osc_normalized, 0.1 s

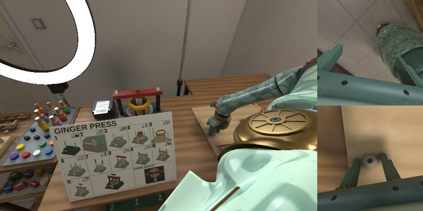R 204 -585 840, 0 0 -100, -35 -94 0, 44. L 154 336 781, -1 0 -100, 0 -100 0, 110. Base. Head -45 41. Camera 111 -60 1425, 53 -53 -66, -71 -71 0

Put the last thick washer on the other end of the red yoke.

[0.000, 0.000, 0.000, 0.009, 0.009, 0.000, 0.93, 0.000, 0.000, 0.000, 0.000, 0.000, 0.000, -1.00, 0.000, 0.000, 0.000, 0.000, 0.000]
